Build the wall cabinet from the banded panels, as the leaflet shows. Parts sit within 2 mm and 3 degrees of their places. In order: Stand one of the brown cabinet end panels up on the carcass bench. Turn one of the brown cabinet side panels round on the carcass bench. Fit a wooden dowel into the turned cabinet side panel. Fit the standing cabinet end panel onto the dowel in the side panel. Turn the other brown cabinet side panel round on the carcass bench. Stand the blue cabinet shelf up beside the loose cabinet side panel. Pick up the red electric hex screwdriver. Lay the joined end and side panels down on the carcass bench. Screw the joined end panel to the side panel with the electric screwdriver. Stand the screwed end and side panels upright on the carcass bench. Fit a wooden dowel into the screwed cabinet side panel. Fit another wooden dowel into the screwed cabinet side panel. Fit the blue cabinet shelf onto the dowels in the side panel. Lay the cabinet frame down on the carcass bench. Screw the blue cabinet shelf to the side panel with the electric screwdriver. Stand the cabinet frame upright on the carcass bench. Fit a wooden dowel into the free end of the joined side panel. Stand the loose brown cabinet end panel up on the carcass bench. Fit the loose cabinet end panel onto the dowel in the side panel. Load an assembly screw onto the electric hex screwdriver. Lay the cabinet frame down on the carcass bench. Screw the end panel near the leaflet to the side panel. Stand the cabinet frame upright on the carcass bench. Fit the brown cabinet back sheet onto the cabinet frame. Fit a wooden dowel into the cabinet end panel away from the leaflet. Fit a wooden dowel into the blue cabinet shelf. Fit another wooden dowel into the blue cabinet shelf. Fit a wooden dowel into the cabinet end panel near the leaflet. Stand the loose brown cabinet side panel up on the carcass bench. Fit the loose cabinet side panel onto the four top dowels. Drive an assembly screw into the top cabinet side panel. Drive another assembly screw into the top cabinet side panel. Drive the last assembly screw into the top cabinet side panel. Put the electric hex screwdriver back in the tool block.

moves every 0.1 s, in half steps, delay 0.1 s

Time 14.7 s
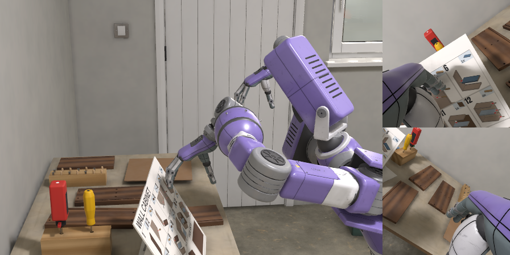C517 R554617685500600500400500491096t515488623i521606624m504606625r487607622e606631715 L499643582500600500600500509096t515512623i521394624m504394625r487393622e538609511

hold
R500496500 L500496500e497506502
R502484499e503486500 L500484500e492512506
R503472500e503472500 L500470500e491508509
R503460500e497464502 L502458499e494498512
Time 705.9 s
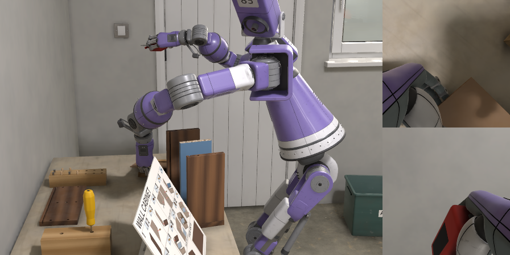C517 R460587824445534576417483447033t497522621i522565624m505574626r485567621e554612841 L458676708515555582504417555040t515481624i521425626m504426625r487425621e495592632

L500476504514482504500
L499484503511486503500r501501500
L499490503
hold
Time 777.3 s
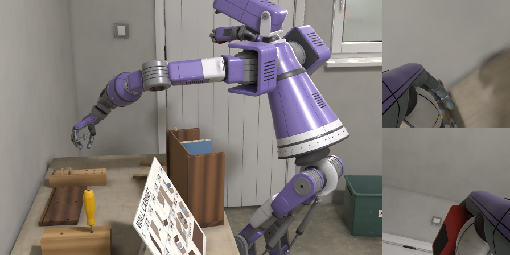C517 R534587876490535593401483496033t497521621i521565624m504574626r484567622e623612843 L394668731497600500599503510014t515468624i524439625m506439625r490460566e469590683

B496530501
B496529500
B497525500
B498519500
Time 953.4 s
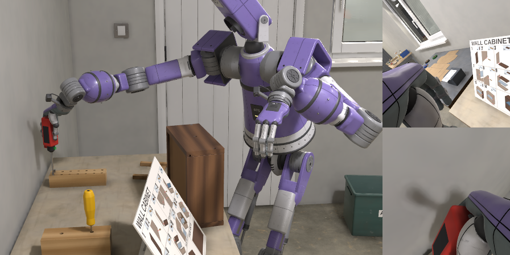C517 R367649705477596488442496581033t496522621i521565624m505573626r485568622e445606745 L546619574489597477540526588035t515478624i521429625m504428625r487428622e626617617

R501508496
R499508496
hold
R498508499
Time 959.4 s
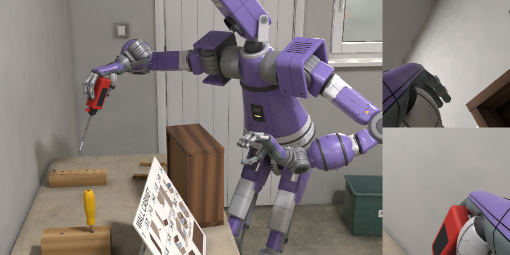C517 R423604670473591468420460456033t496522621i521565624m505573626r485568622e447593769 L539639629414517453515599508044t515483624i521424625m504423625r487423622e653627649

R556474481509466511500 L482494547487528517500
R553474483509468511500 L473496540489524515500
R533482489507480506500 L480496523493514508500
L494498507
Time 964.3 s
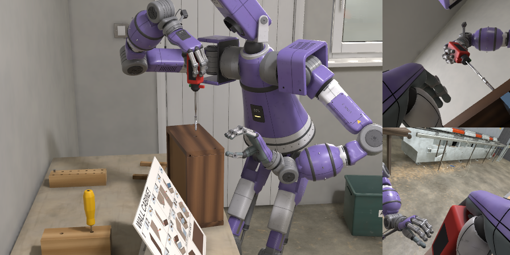C517 R505580657523597512558496418033t496521621i521565624m505573626r485568622e447582718 L529636640404500472501600496044t515483624i521424625m504423625r487423622e645636648

hold
L483502495t500495500i500505500m500505500r500505500
L464502487500502500500
R498498499 L451500483t500499500i500501500m500501500
L448500484500502500500t501489498i499504499m500502499r500502500e455522482
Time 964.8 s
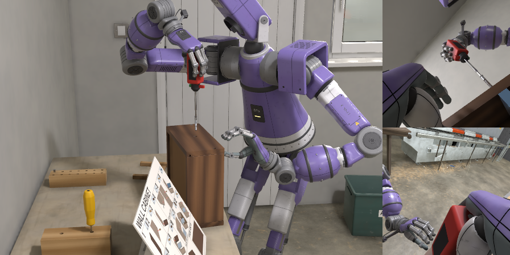C517 R505580657523597512558496418033t496521621i521565624m505573626r485568622e447582718 L525637639404500473501600496037t515480624i521427625m504427625r487426622e642639647

L448500486t500499500i500501500m500501500e453520482
L448500486t500492499i500504500m500503500
L453500488t499504501i500499501m500500501
L463500491
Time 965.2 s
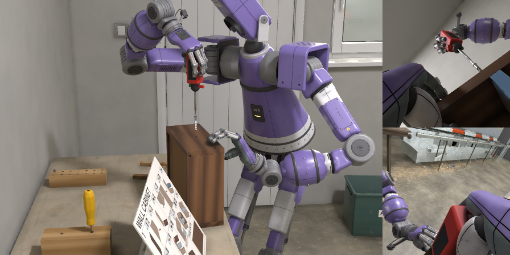C517 R504580657523597512558496418033t496521621i521565624m505573626r485568622e447581718 L513637636403500474501600496030t515475624i521430625m504429625r487428622e632644644

L481500494
hold
hold
hold
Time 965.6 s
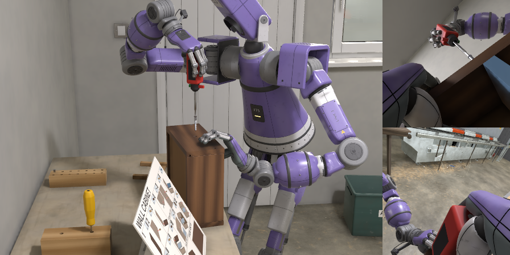C517 R504580657523597512558496418033t496521621i521565624m505573626r485568622e447581718 L508637634403500474501600496034t515478624i521429626m504428625r487428622e627647644

Lt501497500i500504500m500503500r500503500
Lt501494500i500506500m500505500r500506500
Li500506500m500505500
Lt500495500i500506500m500505500r500506500
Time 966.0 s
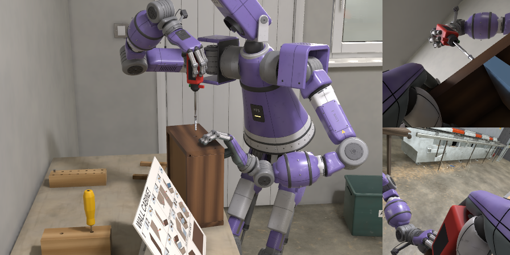C517 R504580657523597512558496418033t496521621i521565624m505573626r485568622e447581718 L508637634404500474501600496026t515474625i521433626m504432625r487432622e627646644

Lt500496500i500506500m500505500r500506500
Lt500496500i500506500m500506500r500506500
Lt500496500i500507500m500506500r500506500
Lt500495500i500501499m500506500r500506500
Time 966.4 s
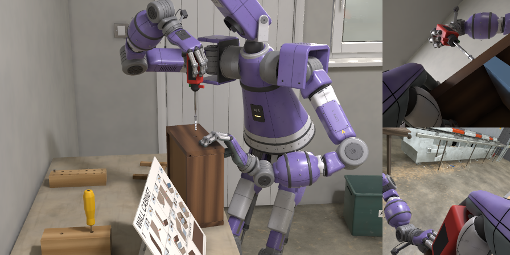C517 R504580657523597512558496418033t496521621i521565624m505573626r485568622e447581718 L509637634404500474501600496015t516469625i521439626m504439626r487440622e627646644

Lt500499500i500503499m500501500r500506500
Lt501485495i499512496m500504498r501504499
Lt503472488i499520493m501508496r501506497
Lt504462480i499524489m501512494r501509496
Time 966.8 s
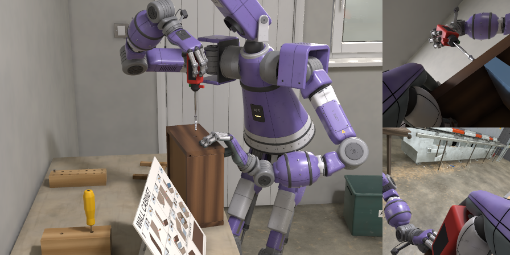C517 R504580657523597512558496418033t496521621i521565624m505573626r485568622e447581718 L509636634404500474501600495011t516467625i521441626m504441626r487442623e627646644

Lt504464481i499524489r501508497
Lt504463481i499525489m500512494
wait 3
R500506500 L498502499
R498514501
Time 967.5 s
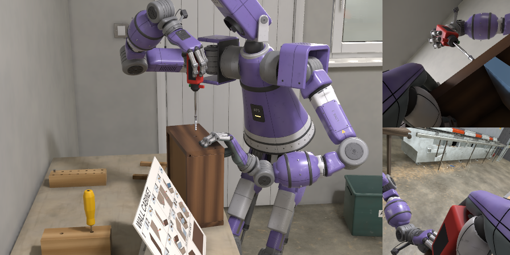C517 R504580657523597512558496418033t496521621i521565624m505573626r485568622e447581718 L509636634403500474501600495010t515466624i520441626m503441625r487442622e627646644

R496518501
R498516501
R500512500500498500500
R500510500
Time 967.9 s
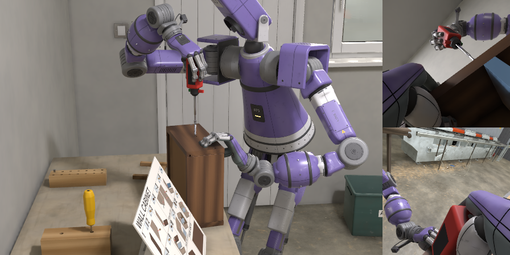C517 R504584657522597512558496418033t496521621i521565624m505573626r485568622e447584719 L509636634403500474501600495010t515466624i520441626m503441625r487442622e627646644

R498510499
R498510499
R499510498
R499510498
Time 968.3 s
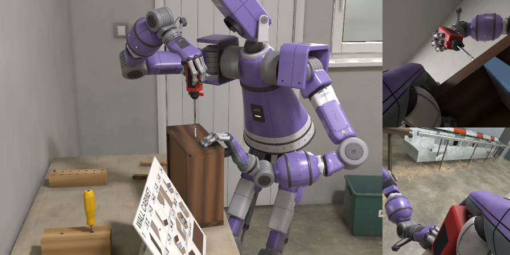C517 R504587657523597512558496419033t496521621i521565624m505573626r485568622e446586720 L509636634403500474501600495010t515466624i520441626m503441625r487442622e627646644

R498510499
R499510502
hold
R498500499
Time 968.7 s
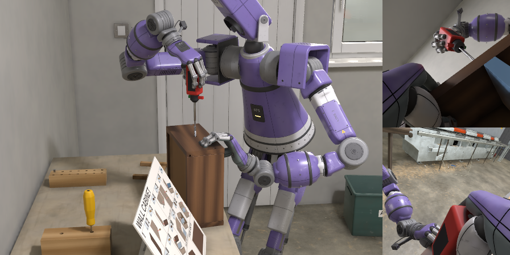C517 R504589657522597512558496419033t496521621i521565624m505573626r485568622e446587721 L509636634403500474501600495010t515466624i520441626m503441625r487442622e627646644

hold
hold
hold
R500504500
R500510500 Lm501511495r501509496
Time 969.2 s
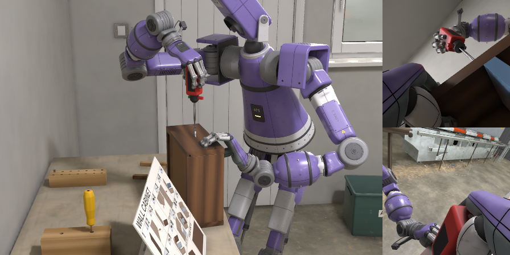C517 R504589657523597512558496419033t496521621i521565624m505573626r485568622e446588721 L509636634403500474501600495010t515466624i520441626m503441625r487442622e627646644

R500512500
R500518500 L498502499502500501500
R498520499
R498522499t523549479m500481493r503491498
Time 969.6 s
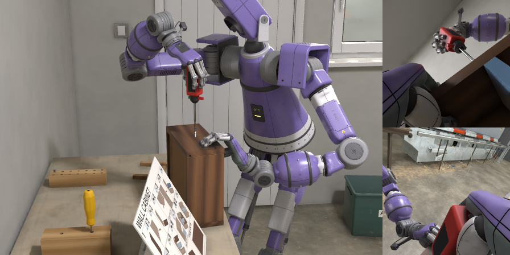C517 R504590657523597511558495419033t496521621i521565624m505573626r485568622e446588721 L509636634403500474501600495010t515466624i520441626m503441625r487442622e627646644

hold
hold
R498522499
hold
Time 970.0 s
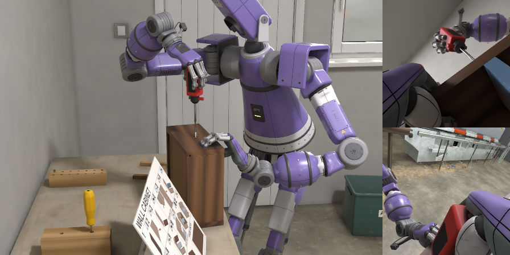C517 R504590657522597511559495419034t499521622i522565624m505573626r486567622e446588721 L509636634403499474501600495010t515466624i520441626m503441625r487442622e627646644

R500520500
R500522500
hold
hold
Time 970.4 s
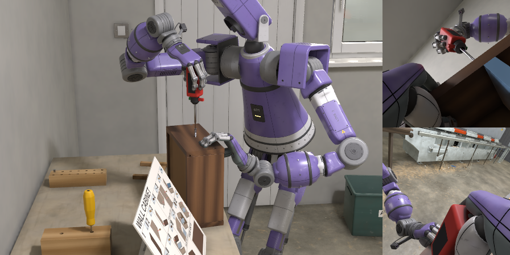C517 R504591657522597511559495419034t499521622i522565624m505573626r486567622e446589721 L509636634403499474501600495010t515466624i520441626m503441625r487442622e627646644

R498520499
R498522499
hold
R500520500
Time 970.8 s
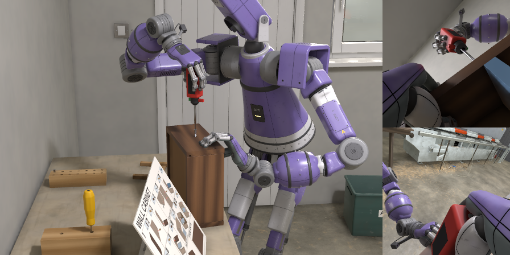C517 R504592657522597511559495420034t499521622i522565624m505573626r486567622e446589721 L509636634403499474501600495010t515466624i520441626m503441625r487442622e627646644

R500522500
hold
R498520499
R498522499
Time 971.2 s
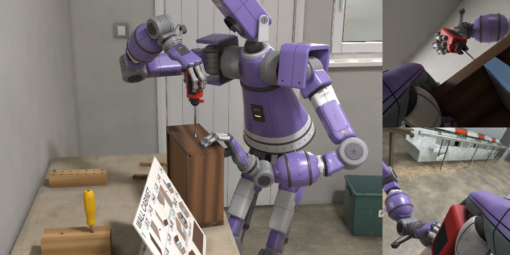C517 R504592657522597511559495420033t499521622i522565624m505573626r486567622e446590721 L509636634403499474501600495010t515466624i520441626m503441625r487442622e627646644

hold
R498522499
hold
hold
